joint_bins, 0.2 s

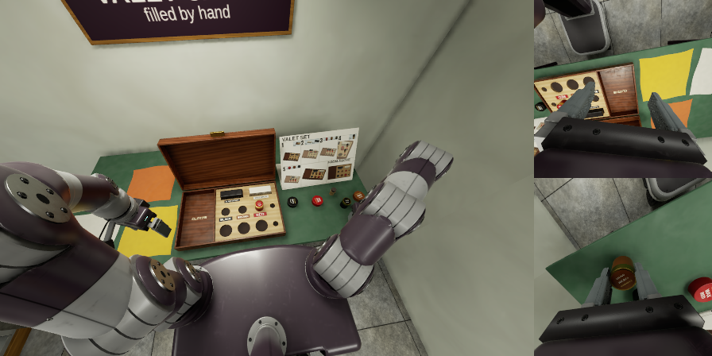R joints 53 53 20 98 1 8 -39, 282 -482 850, 1 -1 -100, 26 97 0, 41. L joints 35 -10 19 132 0 39 -55, 250 319 1125, 1 1 -100, 34 94 1, 94. Torso joints 805. Base. Head -8 55. Camera 13 -12 1670, 57 -8 -82, -14 -99 0

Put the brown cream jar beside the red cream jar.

128 113 126 138 127 136 129 98 128 128 128 128 128 128 128 255 128 128 128 128 128 128
